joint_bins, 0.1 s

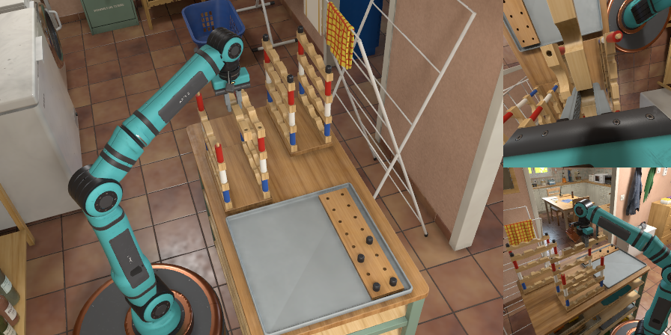R joints -44 -7 77 0 109 -66, 409 328 1236, 1 0 -100, -95 -33 -1, 24. Base. Camera 610 -987 2300, -9 70 -71, 100 4 -8

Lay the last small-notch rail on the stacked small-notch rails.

119 125 133 128 127 137 1 128 128 128
